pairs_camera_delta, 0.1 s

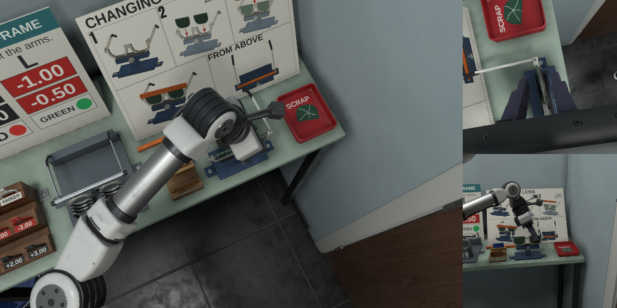R 49 -34 834, 37 12 92, 42 86 -28, 32. Camera 880, 1 -31 -95

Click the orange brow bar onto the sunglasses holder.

position x=-6 y=-9 z=-25
